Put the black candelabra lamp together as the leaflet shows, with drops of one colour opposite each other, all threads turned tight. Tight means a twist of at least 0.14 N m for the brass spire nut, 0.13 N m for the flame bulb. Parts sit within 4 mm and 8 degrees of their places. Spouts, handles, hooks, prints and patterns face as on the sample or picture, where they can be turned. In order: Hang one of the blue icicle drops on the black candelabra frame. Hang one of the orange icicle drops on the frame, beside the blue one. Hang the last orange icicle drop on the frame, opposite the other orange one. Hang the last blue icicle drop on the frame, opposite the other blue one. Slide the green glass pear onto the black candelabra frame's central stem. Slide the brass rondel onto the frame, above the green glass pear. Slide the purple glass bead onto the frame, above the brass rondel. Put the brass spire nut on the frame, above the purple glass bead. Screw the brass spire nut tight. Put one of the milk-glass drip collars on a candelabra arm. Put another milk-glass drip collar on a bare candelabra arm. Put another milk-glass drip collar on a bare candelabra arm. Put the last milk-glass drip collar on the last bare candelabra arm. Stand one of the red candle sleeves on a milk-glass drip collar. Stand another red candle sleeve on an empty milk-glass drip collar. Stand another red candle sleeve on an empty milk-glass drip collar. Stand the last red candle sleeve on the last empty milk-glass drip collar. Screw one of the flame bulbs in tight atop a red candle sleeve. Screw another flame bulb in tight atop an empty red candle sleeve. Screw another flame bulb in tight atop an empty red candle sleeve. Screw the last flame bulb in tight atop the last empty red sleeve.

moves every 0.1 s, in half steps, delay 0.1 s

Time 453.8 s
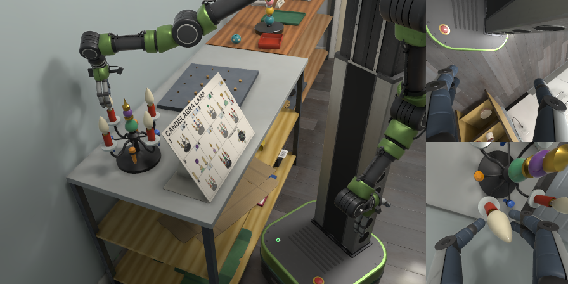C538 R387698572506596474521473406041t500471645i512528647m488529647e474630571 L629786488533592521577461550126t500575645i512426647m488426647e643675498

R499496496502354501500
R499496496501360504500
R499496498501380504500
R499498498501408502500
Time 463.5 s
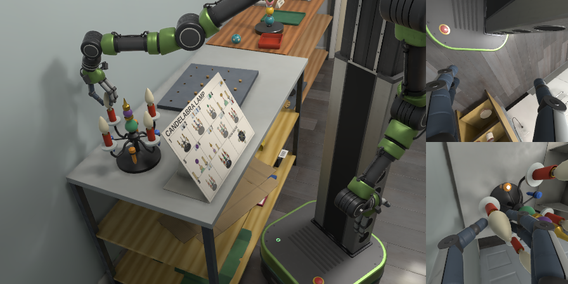C538 R387698571524596489588473461031t500476645i512523647m488523647e476634572 L629786488533592521577461550126t500575645i512426647m488426647e643675498

R507500504500644500500t500506497i500493498m500495498
R509500502502646499500t500511495i500490497m500490497
R509498502502648499500t500515494i500487496m500488496
R510496499502648499500t500514495m500489497
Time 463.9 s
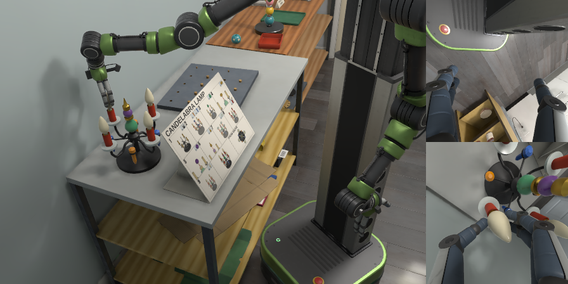C538 R387698572509596474535473410028t500477645i512522646m488522646e475632572 L629786488533592521577461550126t500575645i512426647m488426647e643675498

R510496499502648499500
R510496497501646498500i500489497
R509496495501646498500
R509496493499646498500
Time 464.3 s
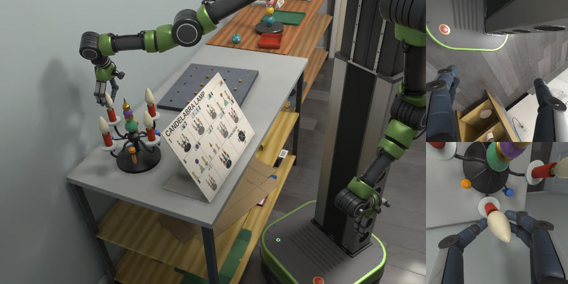C538 R388698572490596475465473410027t500477644i512521646m488521646e473629571 L629786488533592521577461550126t500575645i512426647m488426647e643675498

R509496493499648498500
R506496492499648498500
R504496491499646498500
R504496491498646499500
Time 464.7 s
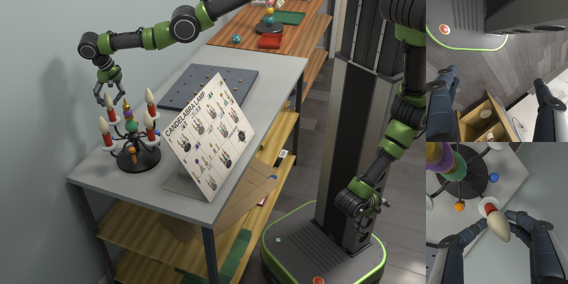C538 R388698571474596494407474476027t500477645i512521646m488520646e472626572 L629786488533592521577461550126t500575645i512426647m488426647e643675498

R502496491498642501500
R502496491498616501500
R502496493498586501500
R500496494496564501500
